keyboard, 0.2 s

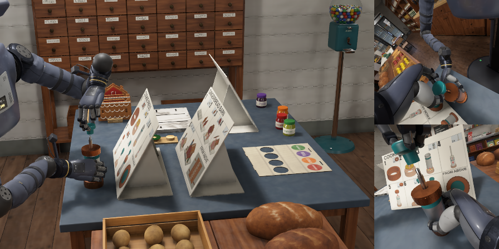R -348 849 1772, 12 57 81, 99 -12 -6, 46, tips 15 15 124, 21 76 125, 4 77 126, -13 73 121, -27 73 109. L -349 678 1771, 0 100 0, 31 0 95, 33, tips 15 -21 124, 23 -69 126, 5 -69 125, -10 -43 56, -22 -42 51. Camera 1731, 0 36 93, 100 1 0

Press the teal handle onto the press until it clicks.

R> x15 L> f3 s1 j1 x15
